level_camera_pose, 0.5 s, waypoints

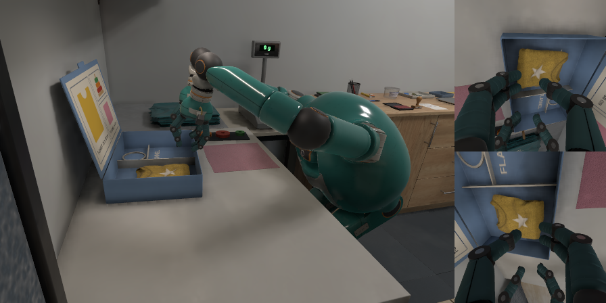R -122 329 897, -20 96 -21, 95 24 19, 27, tips 0 -22 146, 12 21 147, -12 21 146. L -104 327 791, -26 96 10, -95 -24 -18, 27, tips 0 23 145, 12 -22 147, -12 -22 147. Base. Camera 1243, 2 40 92, 100 -4 0
R469582474480596479595524519027t500500500i500500500m500500500 L474582448474596510405476482027t500500500i500500500m500500500 B500500500

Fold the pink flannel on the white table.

R494587516492600498597509523034t500496500i500504500m500504500 L505587478491600497403491477035t500504500i500496500m500496500
